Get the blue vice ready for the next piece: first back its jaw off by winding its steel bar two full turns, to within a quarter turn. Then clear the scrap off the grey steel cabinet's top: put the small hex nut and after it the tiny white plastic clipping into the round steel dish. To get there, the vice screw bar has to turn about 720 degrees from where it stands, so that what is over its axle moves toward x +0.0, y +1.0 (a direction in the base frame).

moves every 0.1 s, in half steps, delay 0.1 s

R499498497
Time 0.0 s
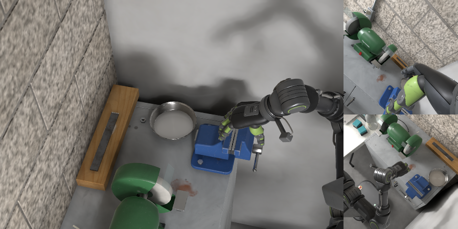C554 R538810454500600499402500522083t516498613i525600610m507602614r489602610l471598591e614818474

Ri499500500m500499500
Ri497500500m499483499r499492502l500498501
Ri495500500m499459487r498467499l501481506
Ri494500499m499452466r499446480l502457498
Ri495500499m500467462r500454457l503450477
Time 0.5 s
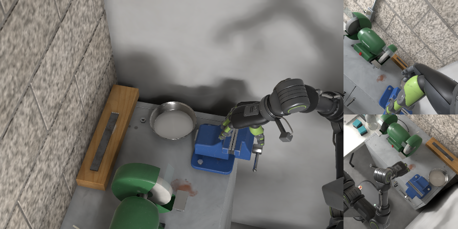C554 R538810454500600499402501522067t516498613i520600609m506564602r487569609l471578597e614818474

Ri498501500m501487469r501477456l503465464
Ri498501500m501497488r501497471l501487469
Ri499500500m501498495
Rm500499497l500500495
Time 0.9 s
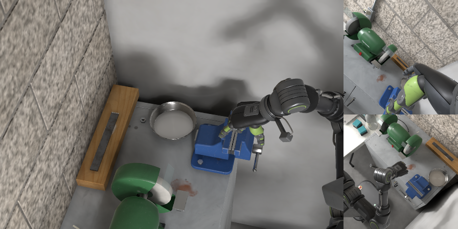C554 R538810454500600499402500522061t516498613i517601609m506550573r488546565l474544560e614818474

R499498512502502501500l500500498
R499492530504504505500
R497488547509508511500
R497488547517512521500
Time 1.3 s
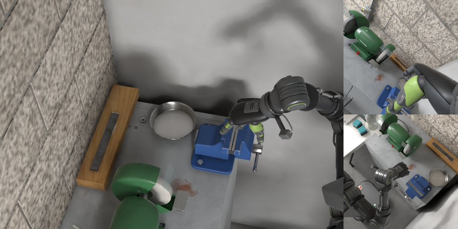C554 R538809459497600502403497524059t516498613i517598610m506550571r488546564l474544558e615819474

R498488542522516527500
R498490538525518531500
R498490538525518531500
R497492539526516532500e529544496
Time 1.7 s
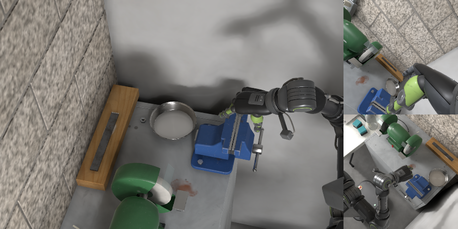C554 R537807468479596518409474533059t516498613i517598610m506550571r488546564l474544558e618827474

R496492541526516532500
R499496540526516530500
R499494540527514531500
R499498540527512531500
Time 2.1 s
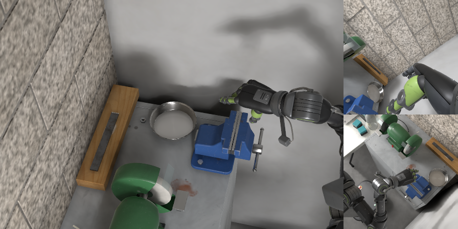C554 R536806477463585537420451535059t516498613i517598610m506550571r488546564l474544558e624835472

R501500542527510531500
R502502543527510531500
R504504544529508532500
R506508545529506532500
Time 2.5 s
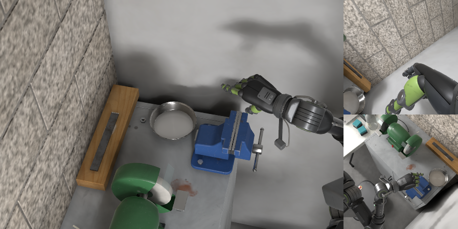C554 R536806486450568554435430529059t516498613i517598610m506550571r488546564l474544558e631847467

R510512546529504532500
R513518548529500532500
R518528548526492532500
R527538550525486531500
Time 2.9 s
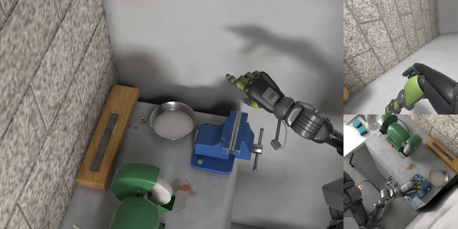C554 R539809495438545564452413514059t516498613i517598610m506550571r488546564l474544558e639860456

R533550544518478527500
R538558533510472521500
R545558523500468517500
R547556513494466513500e590364474
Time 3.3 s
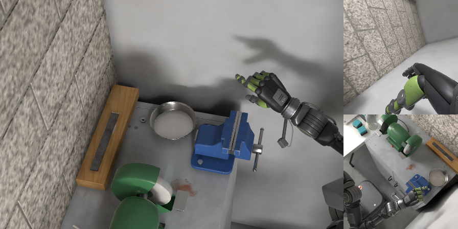C554 R545819503423530556465407500059t516498613i517598610m506550571r488546564l474544558e653857443

R544558503488464507500
R540564491483462503500
R539570485478462500500
R540574477475462498500
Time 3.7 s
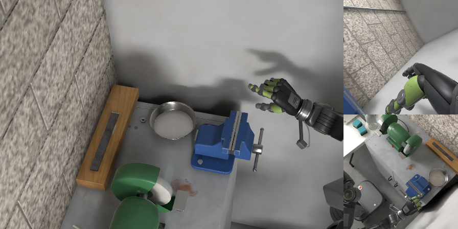C554 R554829502412530537468405501059t516498613i517598610m506550571r488546564l474544558e662837441

R540580467473464496500e488402518
R539588454476470496500e480404523
R534594446481478496500e475422526
R525598435e474454528
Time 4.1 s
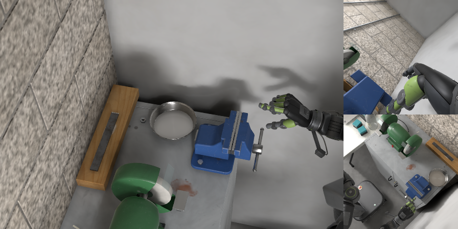C554 R563847494407536512465407509059t516498613i517598610m506550571r488546564l474544558e660817443

R516598426e467470538
R499586427e467488541
R484568435
R482542456
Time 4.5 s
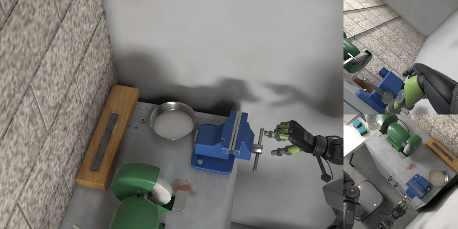C554 R565864482407536510465407510059t516498613i517598610m506550571r488546564l474544558e655813449

hold
R495502494498498499500
R497500498
hold
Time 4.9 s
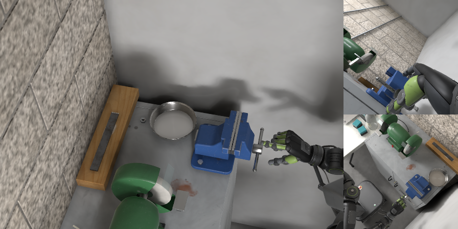C554 R563866479407536509465407510059t516498613i517598610m506550571r488546564l474544558e655814450

R488506492501496498500
R475520480502492497500
R464534471503488492500
R465544466502488489500
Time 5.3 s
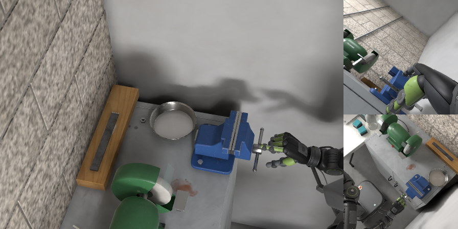C554 R561868477407537506463407508059t516498613i517598610m506550571r488546564l474544558e654815452

R475548466503488488500
R487548469503490485500
R499550477502494482500
R500552486501496481500
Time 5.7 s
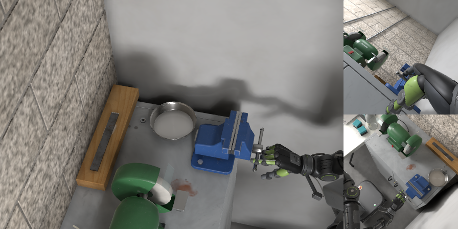C554 R557878471411546500454411504060t516498613i517600609m506550571r488546564l474544558e649818457

R505564496500498478500
R508572510500502476500
R515574532498510474500
R520570555495520475500i500498501
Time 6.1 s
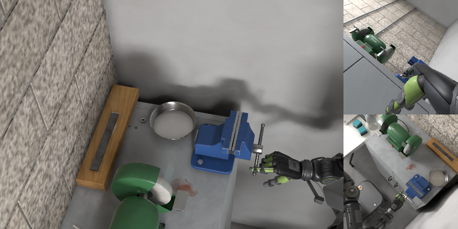C554 R559891472418557501443418504061t516498613i518602608m506550571r488546564l474544558e646820460

R525552577494528481500
R525524592492534490500i498497501
R522490595493536503500
R515458588497534515500e522504481
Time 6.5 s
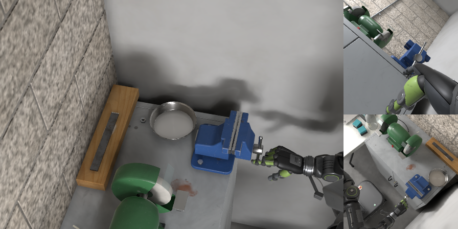C554 R564897487423563514440423519060t516498613i519600609m506550571r488546564l474544558e646822461

R508430571500526524500i496499500e530502474
R500410543501516530500e527498475
R492400512504504534500i496503498
R484398482506494533500i497506498
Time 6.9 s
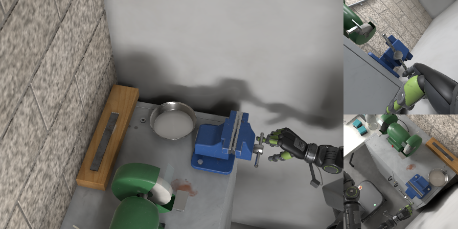C554 R565882498416549523456414525057t516498613i516593611m506550571r488546564l474544558e651821456

R478410451508484527500i498508497
R475430423511476520500i499510497
R473460404512470511500i500510496
R475490395512468501500i501509497
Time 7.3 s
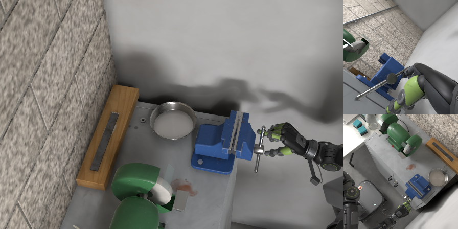C554 R561869487408536515466407515060t516498613i515599609m506550571r488546564l474544558e653818453

R478524400510468490500
R485554412508472481500
R493580435506480473500i502501500
R502596465505488467500i503497502
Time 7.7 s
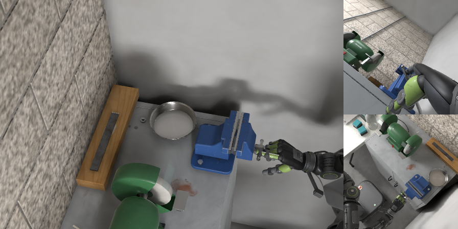C554 R559876471410543501457410505065t516498613i515608605m506550571r488546564l474544558e650817456

R509602497502498465500i503494504
R518600527499508466500i504491505e481518521
R523582555496518471500i502489505e489520512
R526560579493528478500i501488505e497516505
